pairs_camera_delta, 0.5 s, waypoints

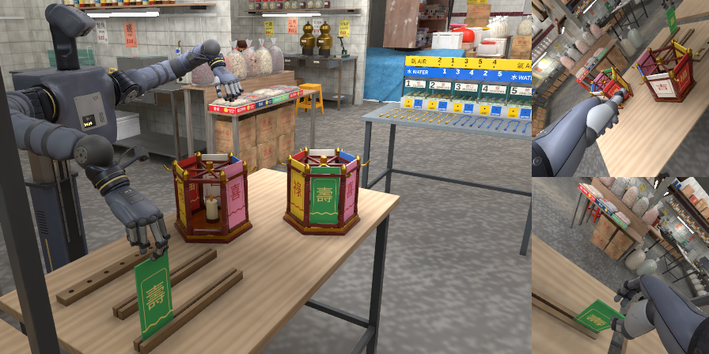R -232 147 879, 5 95 31, 83 13 -54, 25, tips 15 27 124, 24 67 125, 6 66 125, -10 41 66, -21 40 59. L -156 -280 1661, 1 94 34, -61 -26 75, 0, tips 64 -96 80, 22 -63 93, 5 -64 98, -12 -60 93, -30 -54 80. Base. Camera 652, -1 -94 -34

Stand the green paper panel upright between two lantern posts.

R: position x=+1 y=+20 z=+6 grip=-9 thumb thumb_x=+0 thumb_y=+8 thumb_z=-1 index index_x=+0 index_y=-4 index_z=+0 middle middle_x=+0 middle_y=-5 middle_z=-1 ring ring_x=+0 ring_y=+0 ring_z=+0 little little_x=+0 little_y=+0 little_z=+0 | L: position x=+1 y=+0 z=+0 thumb thumb_x=+0 thumb_y=+0 thumb_z=+0 index index_x=+0 index_y=+0 index_z=+0 middle middle_x=+0 middle_y=+0 middle_z=+0 ring ring_x=+0 ring_y=+1 ring_z=-1 little little_x=+0 little_y=+1 little_z=+0 | base forward=+0 left=+0 turn_left=+0.0
